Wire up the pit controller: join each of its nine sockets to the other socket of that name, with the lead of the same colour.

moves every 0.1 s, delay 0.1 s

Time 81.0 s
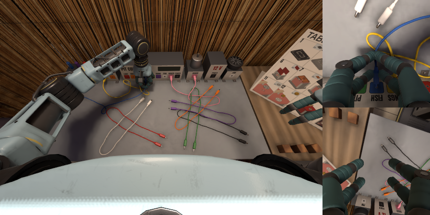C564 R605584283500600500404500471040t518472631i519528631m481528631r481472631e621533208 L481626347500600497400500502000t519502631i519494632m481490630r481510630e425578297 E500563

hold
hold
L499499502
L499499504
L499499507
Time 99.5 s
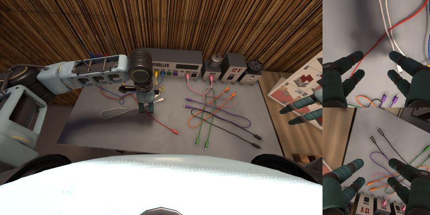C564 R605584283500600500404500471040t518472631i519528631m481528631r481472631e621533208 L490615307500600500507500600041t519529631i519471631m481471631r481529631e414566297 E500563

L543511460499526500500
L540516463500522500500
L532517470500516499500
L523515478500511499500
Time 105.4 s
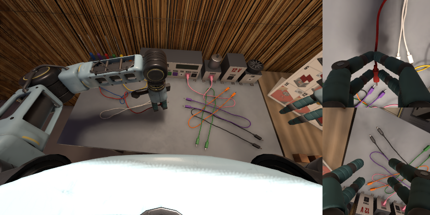C564 R605584283499600500404500471040t518472631i519528631m481528631r481472631e621533208 L497616311501600499465501594000t519501629i519492630m481489630r481510630e421570299 E500563

L471499542501456501500e489496497
L471499544501456500500e490497497
L470501547501457500500
L470503549501459500500
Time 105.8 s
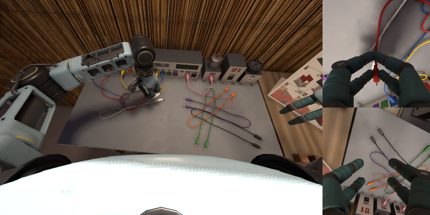C564 R605584283499600500404500471040t518472631i519528631m481528631r481472631e621533208 L487616328500600500420500560000t518501629i519492630m481489630r481510630e417568298 E500563

L473511549501464500500
L479519546501471500500
L487524536501483500500
L495523524501493500500
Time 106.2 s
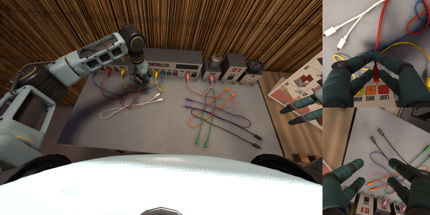C564 R606584283500600500404500471040t518472631i519528631m481528631r481472631e621533208 L477619346500600499401500517000t518501629i519492630m481489630r481510630e418569298 E500563

L499516512
Lt500468471
hold
hold
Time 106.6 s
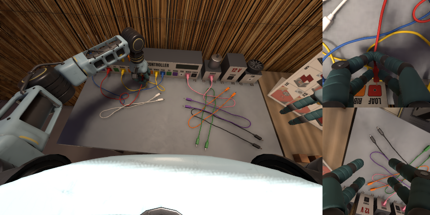C564 R605584283500600500404500471040t518472631i519528631m481528631r481472631e620533207 L476626352500600500401500510000t518501629i519492630m481489630r481510630e421570299 E500563

L499499499501500500500
hold
hold
L500500501501502500500
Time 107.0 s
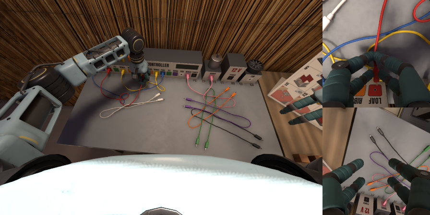C564 R605584283500600500404500471040t518472631i519528631m481528631r481472631e621533208 L476626353500600501401500510000t518501629i519492630m481489630r481510630e421570299 E500563

L500501502502503500500
L500501504503504500500
L500501504504505499500
L500500505
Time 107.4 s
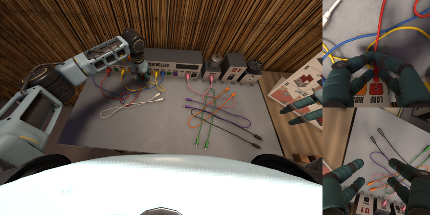C564 R605584283499600500404500471040t518472631i519528631m481528631r481472631e621533208 L477626354500600503401500514000t519501629i519492630m481489630r481510630e421570299 E500563

L500500505
L500499505
L500499505
hold
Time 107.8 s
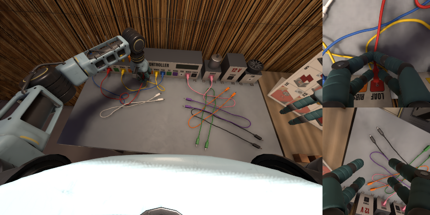C564 R605584283500600500404500471040t518472631i519528631m481528631r481472631e621533208 L477626356501600505401500517000t519501629i519492630m481489630r481510630e422570299 E500563

hold
hold
hold
L500500502
L500500504
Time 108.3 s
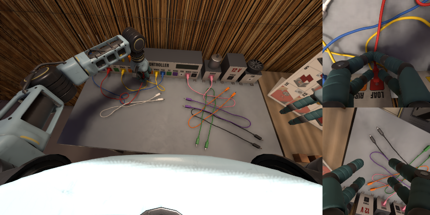C564 R606584283500600500404500471040t518472631i519528631m481528631r481472631e621533208 L477626357501600505401500516000t519501629i519492630m481489630r481510630e423570299 E500563

L500499507
L500499509
L501499511
L500500512
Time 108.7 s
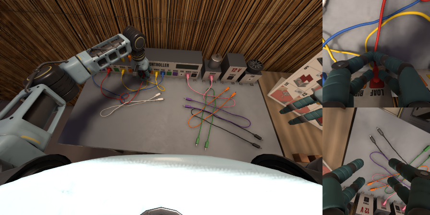C564 R606584283500600500404500471040t518472631i519528631m481528631r481472631e621533208 L477626359501600504401500517000t519501629i519492630m481489630r481510630e425570301 E500563

L500500510
L500500507
L500500504
L500500500
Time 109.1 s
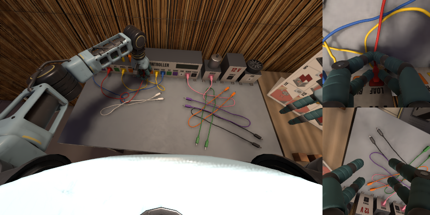C563 R606584283500600500404500471040t518472631i519528631m481528631r481472631e621533209 L477626361501600504401500517000t519501629i519492630m481489630r481510630e427570302 E500563

L499500497501500500500
L499500495
hold
hold
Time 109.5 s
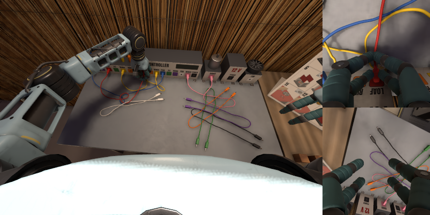C564 R606584283499600500404500471040t518472631i519528631m481528631r481472631e621533208 L477626359501600505401500516000t519501629i519492630m481489630r481510630e425570300 E500563

hold
R490503504500502500500 Lt500468472i500546452m500547453r500454453
R479507513500504500500 L500498497t500479484i500537470m500538470r500463470
R466512522500508500500 Lt500505498i500509493m500510493r500490493
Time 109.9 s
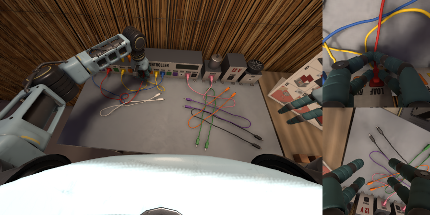C564 R604585284500600500404500472040t518472631i519528631m481528631r481472631e621533208 L477626359501600505401500516000t519501629i519492630m481489630r481510630e424570300 E500563

R456516526500511500500 L499495496t500525502i500483501m500486501r500515501
R448518526501513500500 L498485495t500527502i500478502m500481501r500518501
R444518525501515500500 L496474493t500522502i500478503m500480502r500519501
R441518523501517500500 L486467484499500500500t500508501i500489501m500490501r500510501e480487497
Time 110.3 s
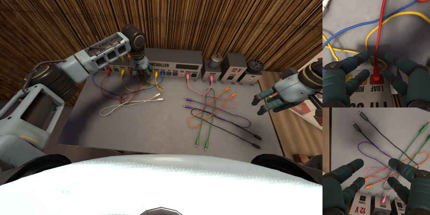C564 R588591294500600500401500486040t518472631i519528631m481528631r481472631e627539226 L477623358501600505401500517030t518525631i519478631m481477631r481523631e424569300 E500563

R440519521501519501500 L474466473t500501500m500497500r500503500e465487490
R438519516501520501500 L462470464499501500500m500501500r500499500
R438519512501521500500 L455475458498502500500
R439519513500522500500e469538563 L452479456498503500500
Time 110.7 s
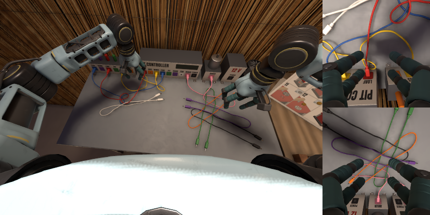C564 R566598301500600500400500510040t518472631i519528631m481528631r481472631e626555251 L467612348501600505401500517041t518529631i519472631m481471631r481529631e412565296 E500563

R440519516500523500500e463532559 L451481455498503500500
R442519520501523501500e460521553 L452482456498503500500
R442519522501522501500e458514548 L452481456498503501500
R443519522501522500500e457506544 L452481455498503501500
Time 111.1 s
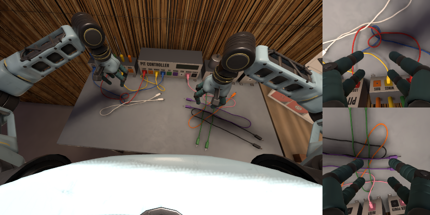C564 R545605308500600499407501538040t518472631i519528631m481528631r481472631e614567274 L450604333501600505402500521041t518528631i519472631m481472631r481528631e394562284 E500563

R443519522501522500500e453506540 L452481455498503501500
R443519523501521500500e450508534 L453482456498503500500
R443519523501520501500e448511528 L453482456498504500500
R444520523501519501500e447510523 L453481456
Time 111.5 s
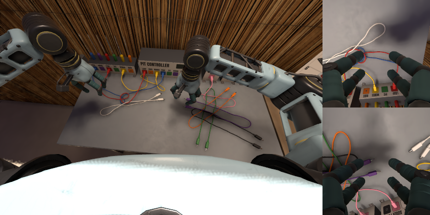C564 R524612317501600499421502561040t518472631i519528631m481528631r481472631e597570290 L433598317501600504403500525041t518528631i519472631m481472631r481528631e380556265 E500563

R444520523501518501500 L453481455498503501500
R445519523501516501500 L453480455498503501500
R448518522502514501500 L454481456498503501500
R457515518502510501500 L455481457498502500500
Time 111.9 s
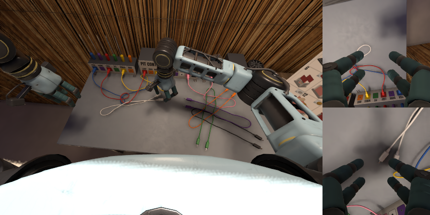C564 R504620326501600498436502577040t518472631i519528631m481528631r481472631e576573298 L416591302500600503404500529041t518528631i519472631m481472631r481528631e374546240 E500563

R468512514502507501500 L457481458498502500500e512486438
R483507508501504501500 L464484464e514491452
R494503504 L473488472
L484493484
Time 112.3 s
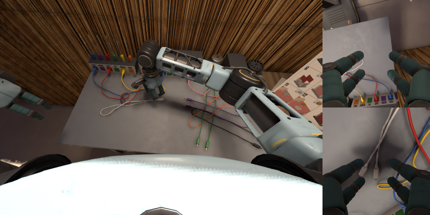C564 R493624331501600499443501582040t518472631i519528631m481528631r481472631e562574300 L401585288501600501405500531041t518528631i519472631m481472631r481528631e378540217 E500563

L494496493499500501500
L499499498
hold
hold
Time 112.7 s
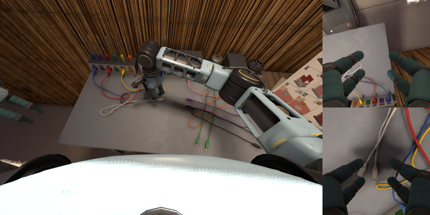C564 R492624331501600500443501582040t518472631i519528631m481528631r481472631e562574300 L398584286500600501405500531041t518528631i519472631m481472631r481528631e379539212 E500563

hold
hold
R502499499 L502499499
L503499499
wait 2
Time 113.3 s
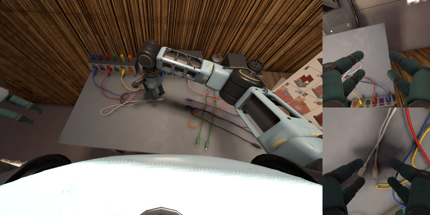C564 R493624331501600500443501582040t518472631i519528631m481528631r481472631e562574300 L398584286500600500405500531041t518528631i519472631m481472631r481528631e379539212 E500563

hold
R499504502500502500500
R498509504500504500500
R496513505500505500500 L501499499
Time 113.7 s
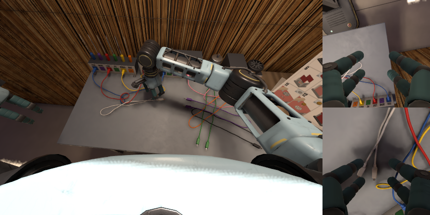C564 R492625332501600500444501583040t518472631i519528631m481528631r481472631e562574300 L398584286500600500405500531041t518528631i519472631m481472631r481528631e379539212 E500563

R496515505501505501500
R497516503501504501500
R500515501
R501511500
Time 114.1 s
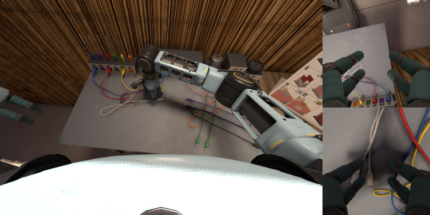C564 R491630334500600500449500586040t518472631i519528631m481528631r481472631e559576299 L398584286500600500405500531041t518528631i519472631m481472631r481528631e379539212 E500563

R501507499500500500500
hold
hold
hold
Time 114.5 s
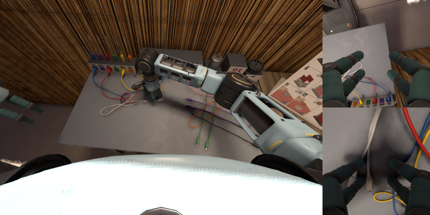C564 R491633334500600500449500586040t518472631i519528631m481528631r481472631e559577298 L398584286500600500405500531041t518528631i519472631m481472631r481528631e379539212 E500563

R501500498t500505500i500495500m500495500r500504500
R502500497
R503500496t500505500i500495500r500504500
R503500497t500505500i500495500m500496500r500504500
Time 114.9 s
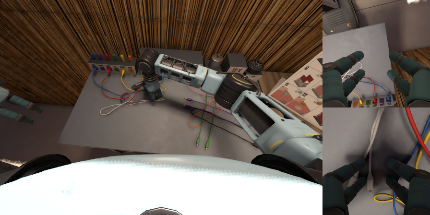C564 R491633333500600500449500586032t518476631i519524631m481524631r481475631e559577298 L398584286500600500405500531041t518528631i519472631m481472631r481528631e379539212 E500563

R503500497t500505500i500495500m500496500r500504500
R503500497t500505500i500495500m500496500r500504500
R503500496t500505500i500495500m500496501r500504501
R503500496t500505500i500495500m500496501r500504501
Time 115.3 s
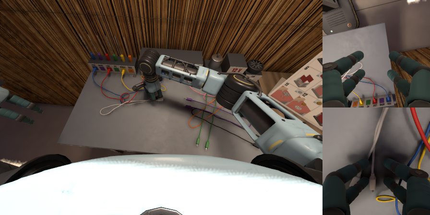C564 R492633332500600500449500586021t518481631i519519631m481520631r481479631e560578298 L398584286500600500405500531041t518528631i519472631m481472631r481528631e379539212 E500563

R502500496t500505500i500495500m500495500r500504500
R502500497t500505500i500495500m500494500r500505500
R502500497t500505500i500495500m500494500r500505500
R503500497t500505500i500495500m500494500r500505500
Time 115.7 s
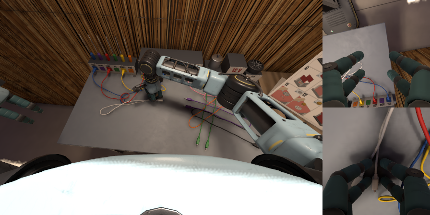C564 R492633331500600500449500586010t518487631i519513631m481515631r481485631e561578298 L398584286500600500405500531041t518528631i519472631m481472631r481528631e379539212 E500563

Rt500505500i500495500m500494500r500505500
R502500498t500505500i500495500m500499500r500500499
Rt500505500i500494500m500499499 L501499499
Rt500506500i500494500
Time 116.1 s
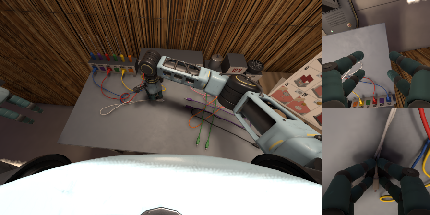C564 R493633331500600500449500586000t518492631i519508632m481512632r481486631e562578298 L398584286500600500405500531041t518528631i519472631m481472631r481528631e379539212 E500563

Rt500506499i500493499
Rt500503499i500496498m500496499r500501500
Rt500518490i500473484m500474487r500524489
Rt500531477i500456461m500457466r500542469
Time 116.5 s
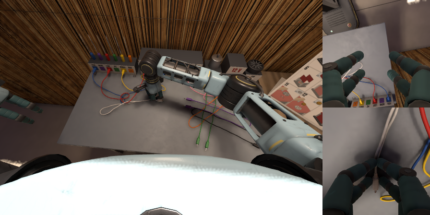C564 R493633331500600500449500586000t518494632i519507633m481511631r481486631e562578298 L398584286500600500405500531041t518528631i519472631m481472631r481528631e379539212 E500563

Rt501538466i500451442m500451447r500549451
Rt501537468i500451443m500452448
Rt501536469r500548452
hold
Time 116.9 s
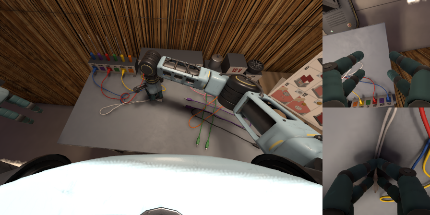C564 R493633331500600500449500586000t518497630i519505632m481509631r481488630e562578298 L398584286500600500405500531041t518528631i519472631m481472631r481528631e379539212 E500563

Rt500510492i500472478
Rt500484501i500508498
Ri500511499
Ri500514501
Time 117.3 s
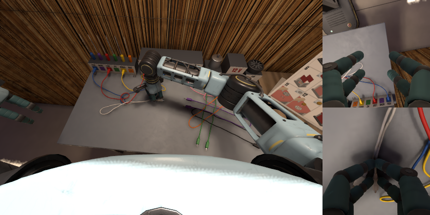C564 R493633331500600500449500586000t518489630i519506629m481509631r481488630e562578298 L398584286500600500405500531041t518528631i519472631m481472631r481528631e379539212 E500563

Ri500511502
hold
hold
hold
hold
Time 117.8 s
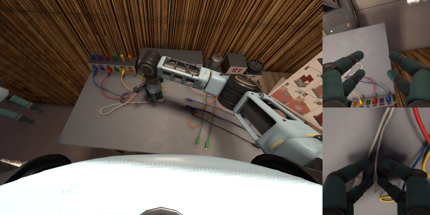C564 R493633331500600500449500586020t518482631i519519631m481509631r481488630e562578298 L398584286500600500405500531041t518528631i519472631m481472631r481528631e379539212 E500563

hold
R501490499
R501478499500499500500
R503464500500493500500
R508457501500485500500e507479508
R523463506500477500500e519479507
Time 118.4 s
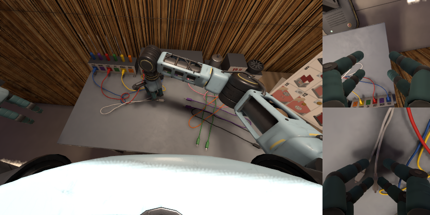C564 R493626331500600500447500585022t518481631i519519631m481509631r481488630e563576299 L398584286500600500405500531041t518528631i519472631m481472631r481528631e379539212 E500563

R539475511500470500500
R551488514500465500500
R555495516500462500500
R556500517500463500500
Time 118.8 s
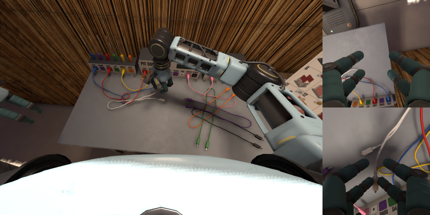C564 R505616334500600500421500562022t518481631i519519631m481509631r481488630e573570300 L398584286500600500405500531041t518528631i519472631m481472631r481528631e380539212 E500563

R553504518500465499500
R546513521500471499500
R536521524500478499500
R522524522500487500500
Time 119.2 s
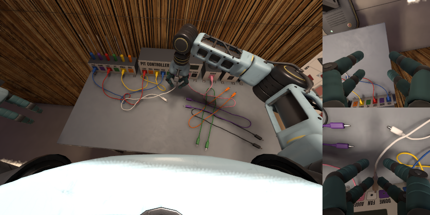C564 R523617341500600500402500522022t518481631i519519631m481509631r481488630e586568297 L398583286500600500405500531041t518528631i519472631m481472631r481528631e379539212 E500563

R511522517
R504514509
R501506503
hold
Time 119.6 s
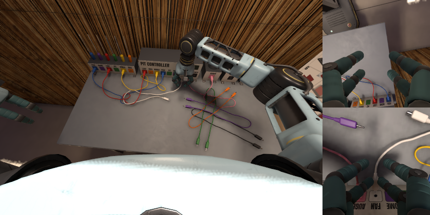C564 R529625348500600499401500511022t518481631i519519631m481509631r481488630e586570296 L398584286500600500405500531041t518528631i519472631m481472631r481528631e379539212 E500563

hold
hold
hold
R502500503499498500500
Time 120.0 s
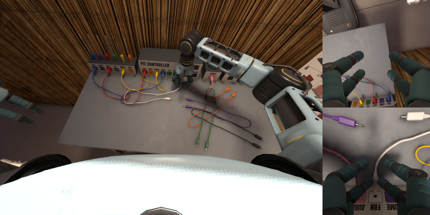C564 R529626348500600500401500511022t518481631i519519631m481509631r481488630e586570296 L398584286500600500405500531041t518528631i519472631m481472631r481528631e379539212 E500563

R502500507498497500500
R502499508498498500500
R502499507
R502499506
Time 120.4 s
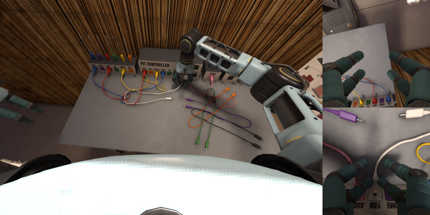C564 R530626350500600498400500508022t518481631i519519631m481509631r481488630e584570297 L398584286500600500405500531041t518528631i519472631m481472631r481528631e379539212 E500563

R502500505
hold
hold
R501500501
